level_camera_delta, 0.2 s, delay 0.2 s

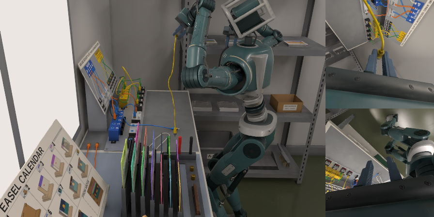R 413 457 1920, -15 96 -24, 89 3 -45, 32. L 70 285 1423, -48 67 56, -76 -64 12, 13. Base. Camera 807, 1 41 91, 100 -2 0

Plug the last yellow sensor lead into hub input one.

L500500500500500500493
